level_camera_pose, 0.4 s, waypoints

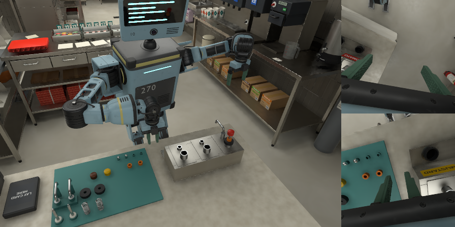R -73 776 804, 1 100 0, 94 0 33, 29. L 384 610 1130, 0 100 0, 84 0 54, 110. Base. Camera 906, 1 60 80, 100 -2 0
R482694451501600500594500533029 L596652532500600500584500554110 B500500500

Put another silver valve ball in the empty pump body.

R446709450500600500594500533029
